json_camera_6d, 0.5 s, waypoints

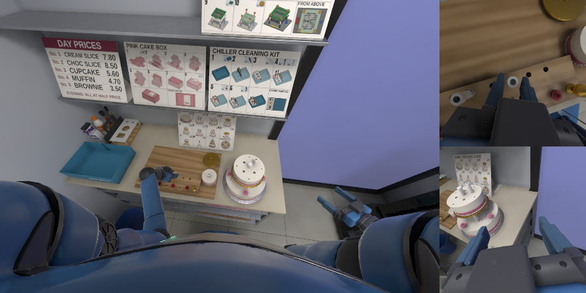R 483 213 644, -36 -45 82, 92 -33 23, 94. L -289 175 927, 28 16 94, 82 46 -33, 31. Base. Camera 940, 0 -58 -82
{"right": {"position": [0.483, 0.213, 0.644], "rotation": [-0.165, -0.830, -0.533, 0.918, -0.327, 0.225], "gripper": 0.094}, "left": {"position": [-0.289, 0.175, 0.927], "rotation": [0.492, -0.871, 0.003, 0.823, 0.463, -0.328], "gripper": 0.031}, "base": [0.000, 0.000, 0.000]}

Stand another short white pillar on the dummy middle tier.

{"right": {"position": [0.483, 0.213, 0.644], "rotation": [-0.165, -0.830, -0.533, 0.918, -0.327, 0.225], "gripper": 0.094}, "left": {"position": [-0.289, 0.171, 0.923], "rotation": [0.491, -0.871, 0.004, 0.824, 0.463, -0.328], "gripper": 0.000}, "base": [0.000, 0.000, 0.000]}
